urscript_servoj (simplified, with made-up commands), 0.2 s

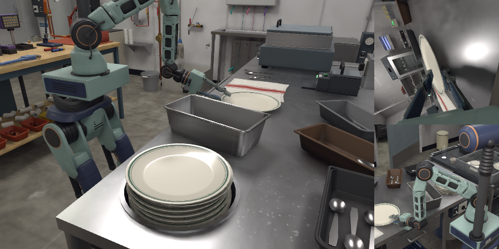R joints -46 56 5 125 43 -72 87, 502 304 30, 92 12 -37, -36 -5 -93, 28. Torso joints 412. Camera 796 -872 445, -34 84 -42, 93 38 1
servoj([-0.8076, 0.9729, 0.0939, 2.1879, 0.7457, -1.2613, 1.5153])
rq_move(204)
set_torso([0.412])

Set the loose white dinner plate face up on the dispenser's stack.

servoj([-0.8072, 0.9726, 0.0933, 2.1860, 0.7453, -1.2595, 1.5141])
rq_move(255)
